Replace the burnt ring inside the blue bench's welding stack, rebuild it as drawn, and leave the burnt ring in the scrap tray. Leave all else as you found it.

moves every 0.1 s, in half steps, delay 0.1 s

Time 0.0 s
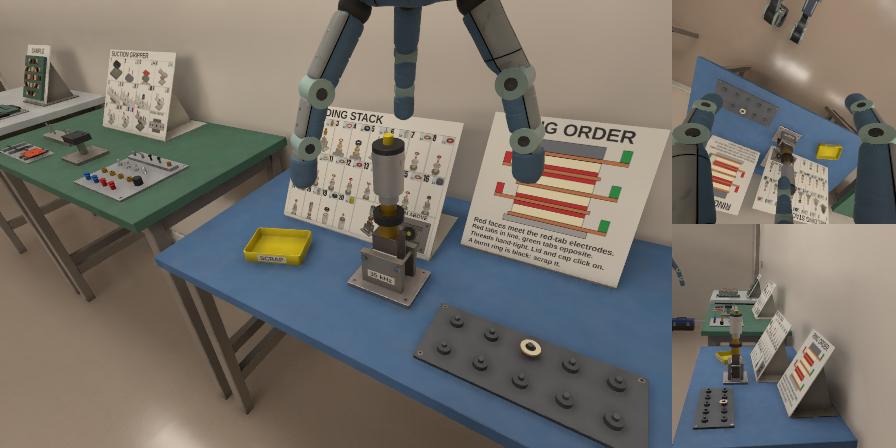C535 R510528316500600500419500559142t500418647i571541647m429541647e492487234

hold
B501501500
B504505500
B507510501
B511514502
B514518502
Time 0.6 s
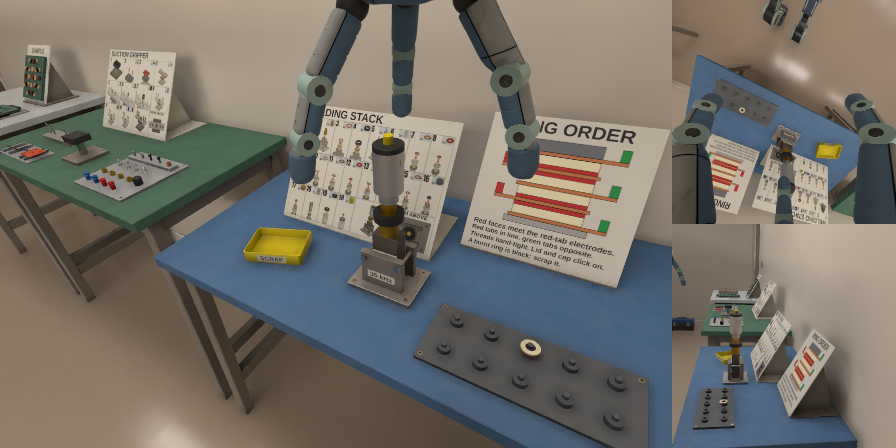C535 R509528319500600501419499559142t500418647i571541647m429541647e491487236

B517523502
B519526503
B522529503
B524532503
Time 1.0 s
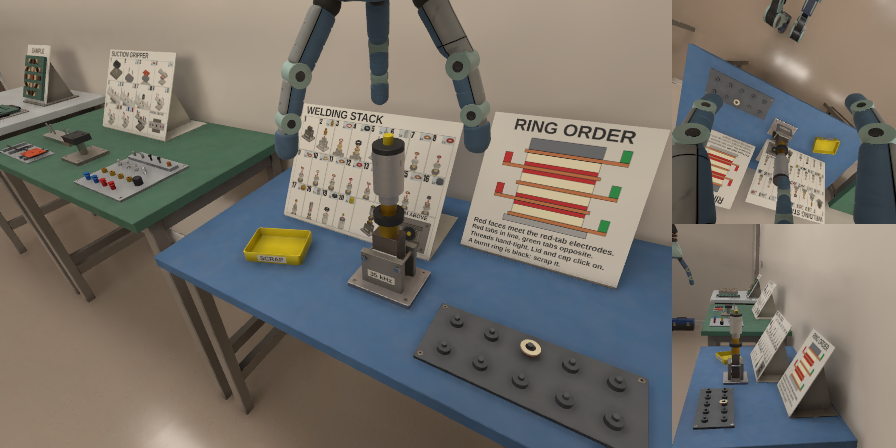C535 R505528330500600501419500559142t500418647i571541647m429541647e487487248

B526534503
B527536504
B527537504
B528538504
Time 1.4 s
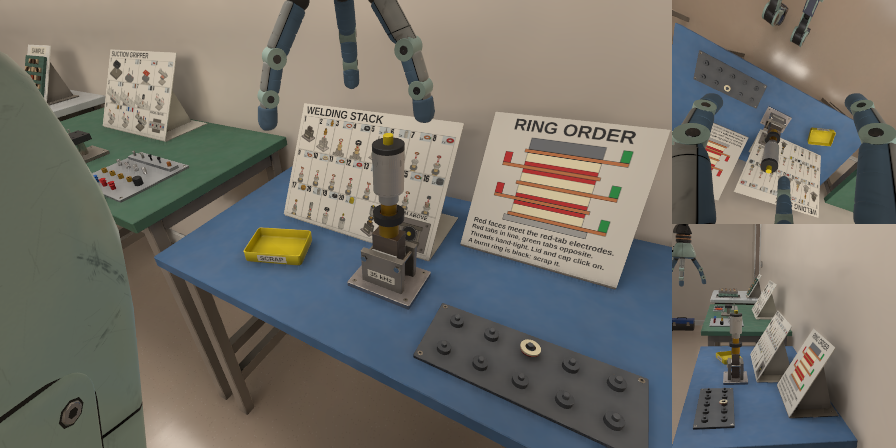C535 R498528351500600500418500558142t500418647i571541647m429541647e480487270

B527537504
B526535504
B526534503
B524531503
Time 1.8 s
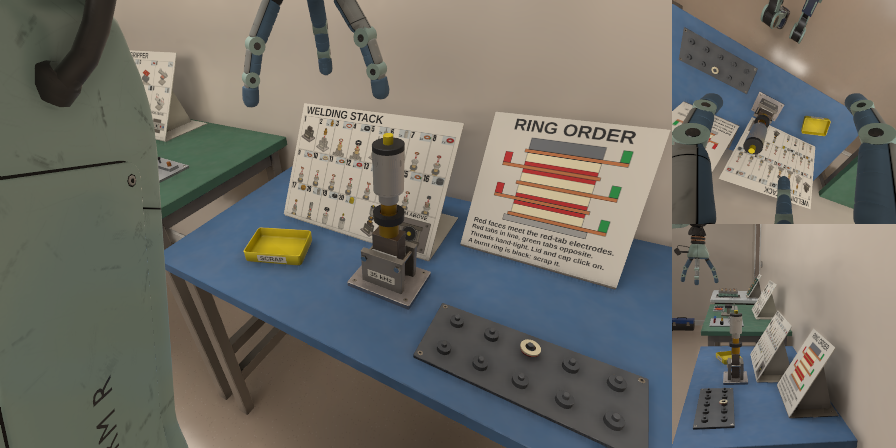C535 R491528368500600500418500557142t500418647i571541647m429541647e475487285

B521529503
B519526503
B517523502
B514519502
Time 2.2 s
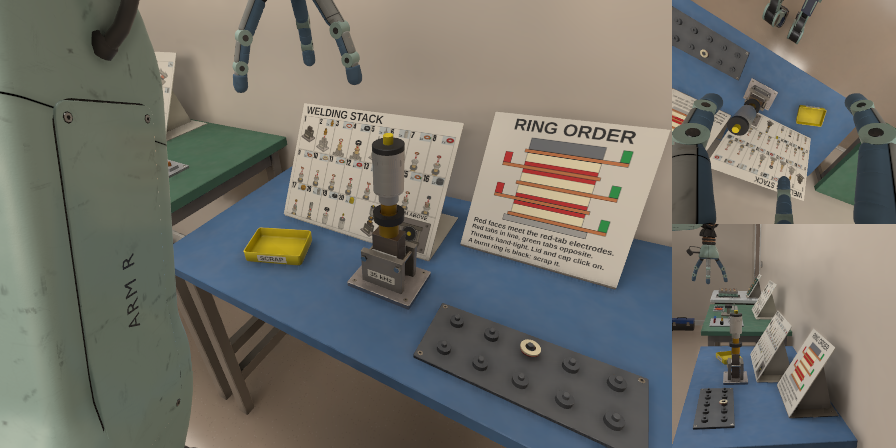C535 R484528384500600500417500556142t500418647i571541647m429541647e470487300

B511514502
B507509501
B504505500
hold
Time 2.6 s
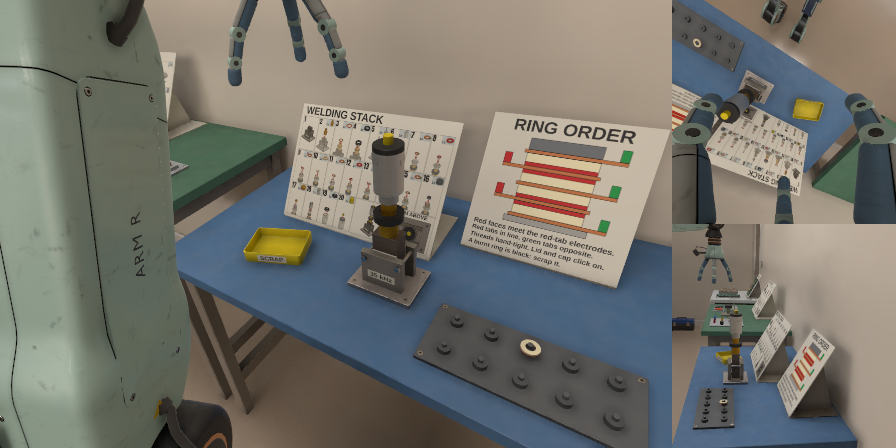C535 R481528392500600500417500556142t500418647i571541647m429541647e467487309

hold
hold
hold
hold
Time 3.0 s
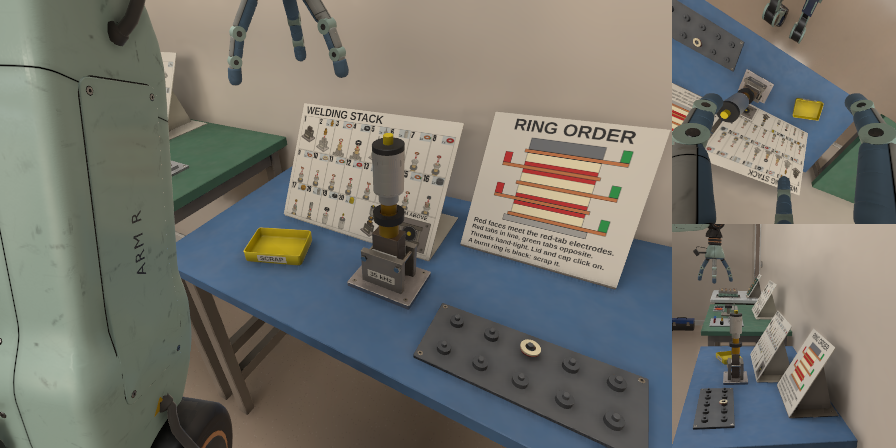C535 R481528392500600500417500556142t500418647i571541647m429541647e467487309

R508500502500526500500t500512500i490494500m510494500
R518500503500554500500
R526500503500578500500t500511499i491495499m509495499
R532500506500598500500t500507499i491495499m509495499
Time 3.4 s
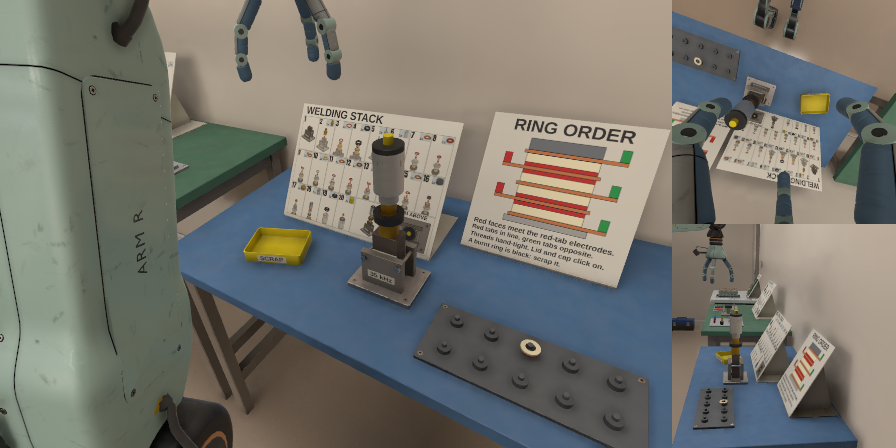C535 R484528393500600500435500576126t500429647i561535647m439535647e467487309

R534500506500606500500t500506500i490495500m510495500
R534500506500606500500t500505500i490494500m510494500
R534500506500606500500t500506500i489494500m511494500
R534500506500606500500t500507500i490494500m510494500
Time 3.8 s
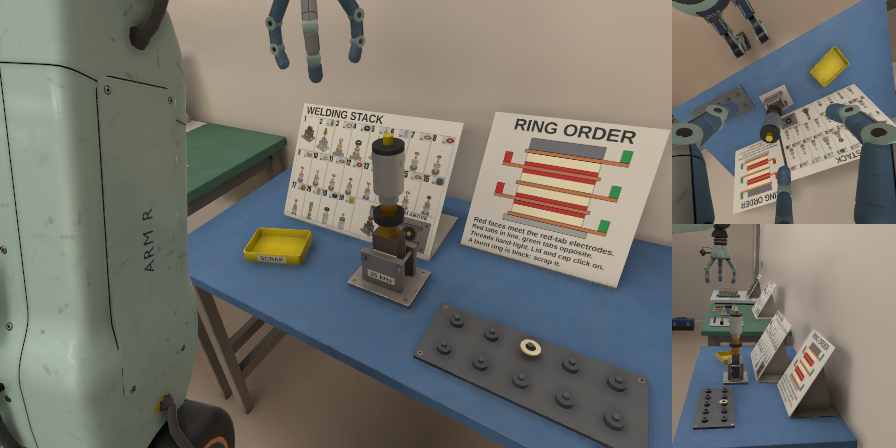C535 R491528394500600500510500599104t500437647i551529647m449529647e469488312

R534502506500608500500t500508500i490494500m510494500
R534500506500608500500t500508500i496497500m504497500
R534502506500604500500t500509500i496497500m504497500
R532502506500606498500t500509500i496498500m504498500
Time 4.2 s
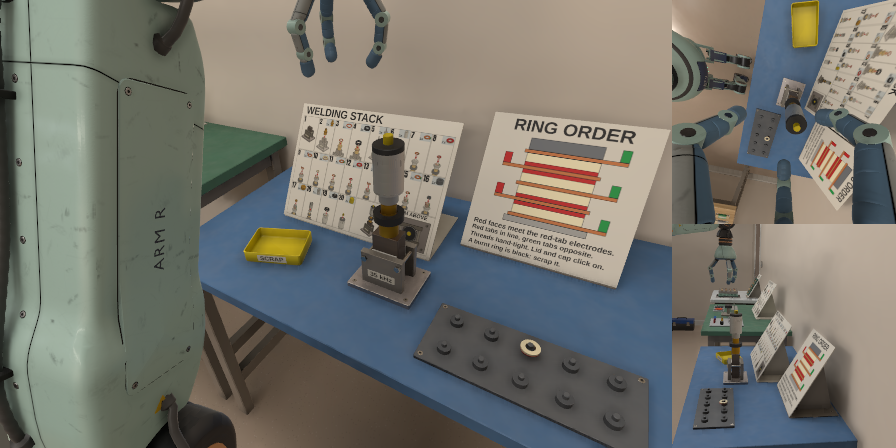C535 R500528395499600500586500552082t500448647i541523647m459523647e472490317

R532504504500606498500t500509500
R532508504500608500500t500508499i488493498m512493498
R532512506500606500500t500504500i499499500m501499500
R530514506500604498500t500511498i487493497m513493497
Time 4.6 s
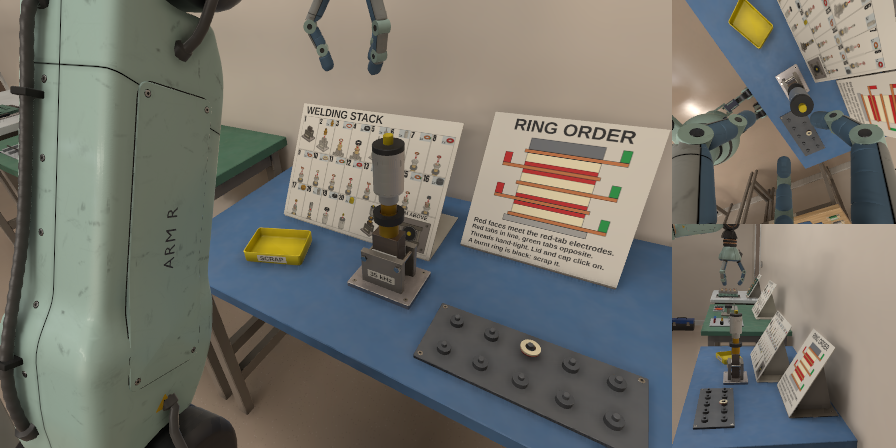C535 R507529396500600500597501474063t500457646i533519646m467519646e474492320

R528518505500608498500t500500501i504503501m496503501
R526524503500608500500
R524532503500606500500
R520540505500602498500
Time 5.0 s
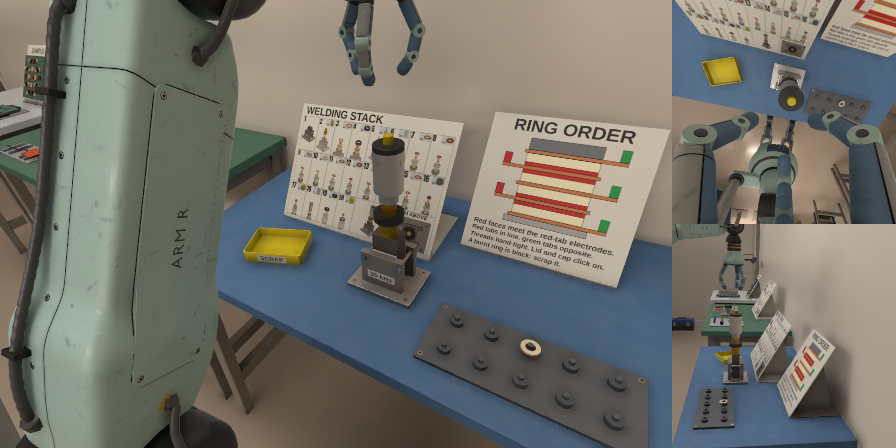C535 R512534397500600500555500417066t500458647i535521647m465520647e476493321

R516554503500596498500
R510562501500586500500i501500500
R506550500500562500500
R502534500500538498500
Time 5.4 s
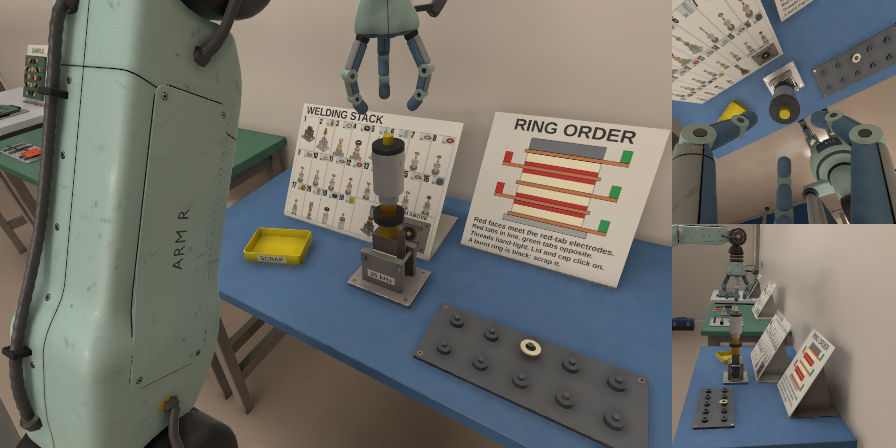C535 R515546398500600500490500401069t500458647i537521647m463522647e477493321

R500518500
R498504500502504500500
hold
hold
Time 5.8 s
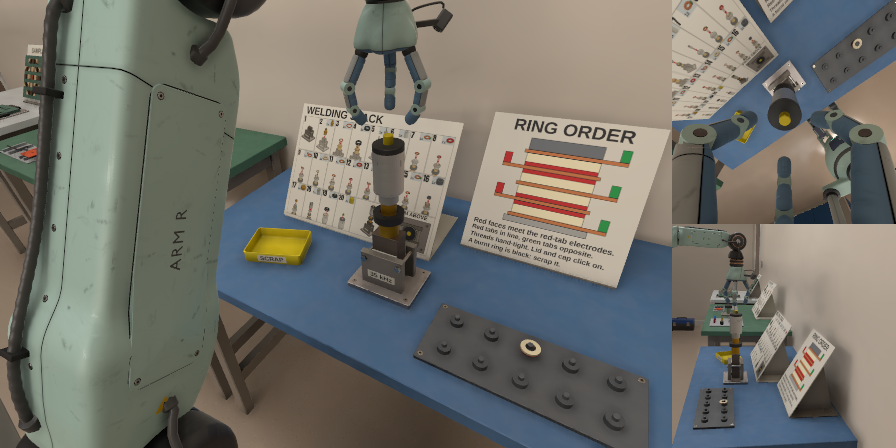C535 R515549398500600500478500402069t500458647i537521647m463522647e476493320

hold
R500512500t500504499i496498499m503498499
R502526500t500511497i488493497m512493497
R502548500t500505499i495497499m505497499
R500564500t500498501i501501501m499500501
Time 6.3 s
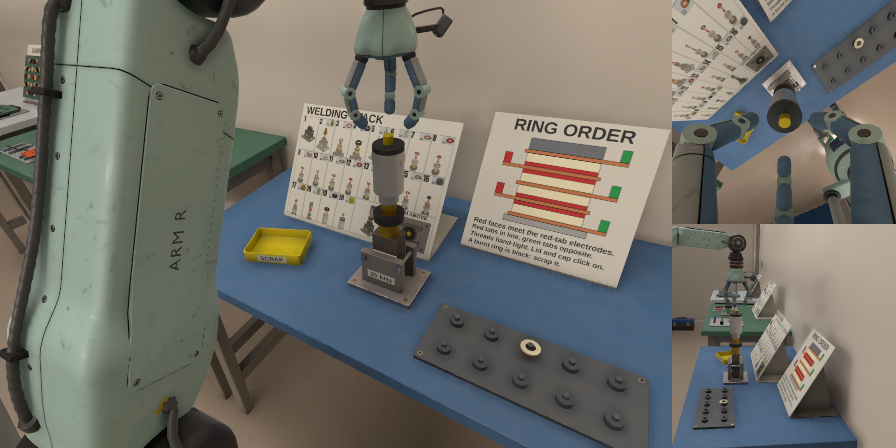C535 R515552398500600500478500402061t500462646i533519646m467520646e476493320

R500568500
R500562500i504502501m496502501
R500548500t500499500
R500530500
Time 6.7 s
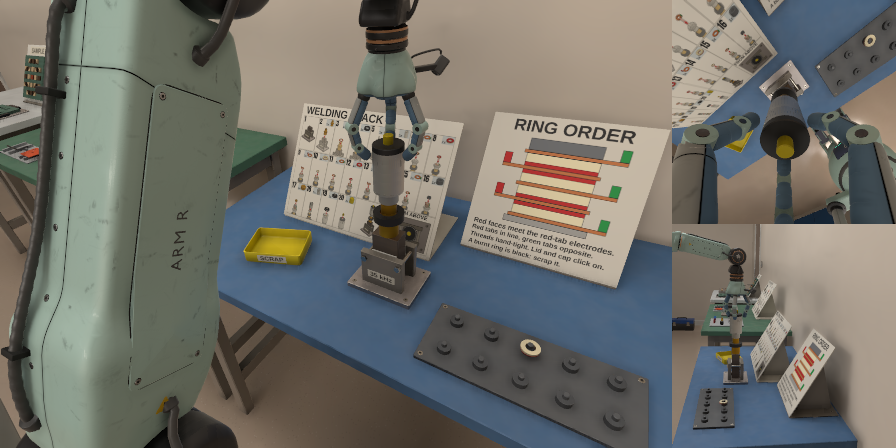C535 R515566398500600500478500402062t500460647i534520647m466519647e477493320

R500514498
hold
R500500500
hold
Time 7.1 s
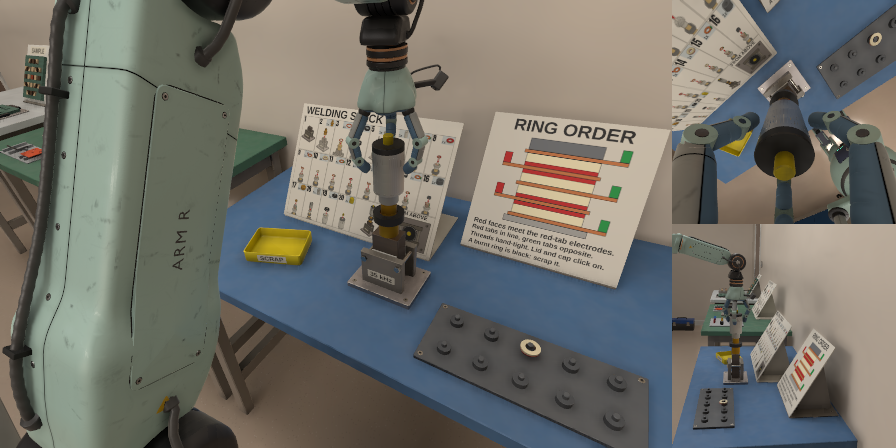C535 R515570398500600500478500402064t500460647i535520647m466520647e477493321

hold
Rt500505500i496498500m504498500
R502500500
Rt500505500i496498500m504498500
Rt500505500i496498500m504497500
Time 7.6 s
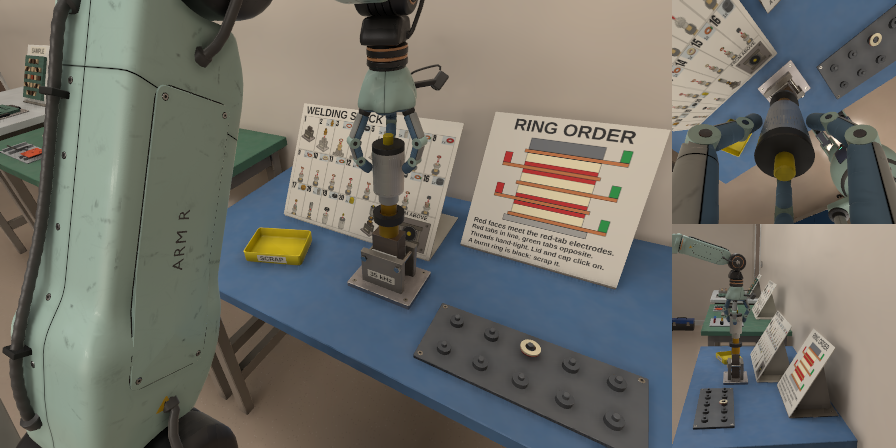C535 R516570398500600500478500402055t500465647i531518647m469518647e477493321

Rt500505500i496498500m504497500
Rt500505500i496498500m504497500
Rt500501500i499499500m501499500
Rt500510497i488493496m512493496
Rt500519492i477486489m523487489
Rt500525489i470483484m530483484
hold
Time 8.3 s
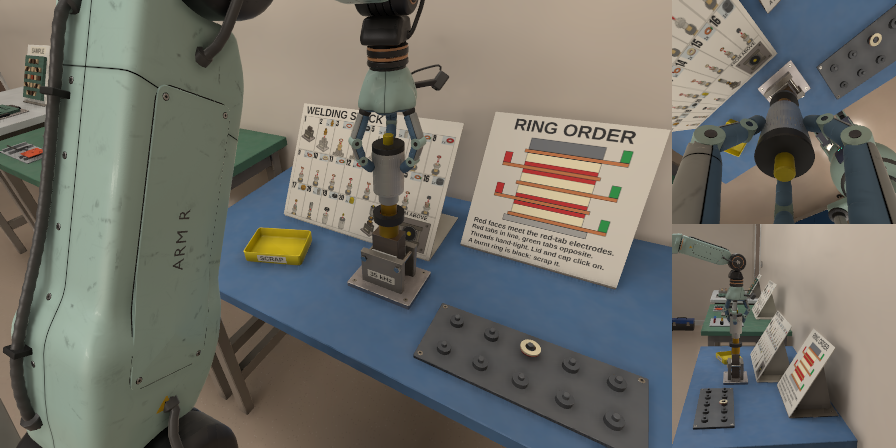C535 R516570398500600500478500402048t500468647i528516646m472516646e477493321

Ri472483485
R500498500500484500500
R500498500500456500500
R500498500500430500500
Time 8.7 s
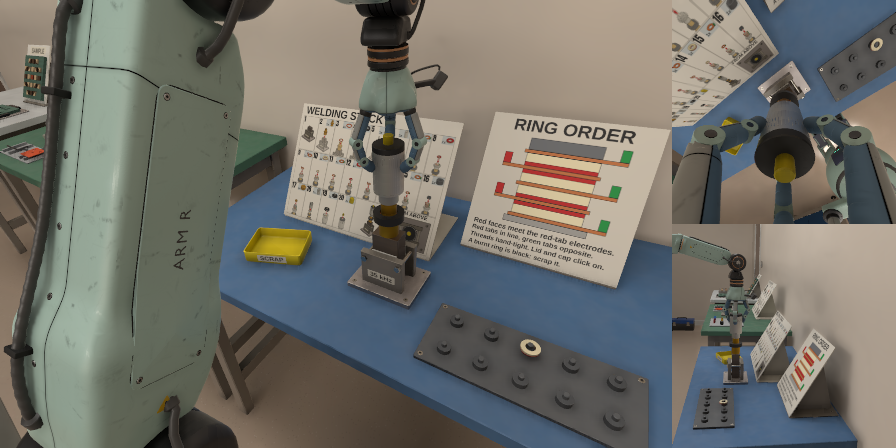C535 R516570398500600500487500401047t500469646i526518646m471515646e477493321

R498498500500408500500
R498498498500398500500i475480485m531486484
R500498498500394500500
R500498500500392500500
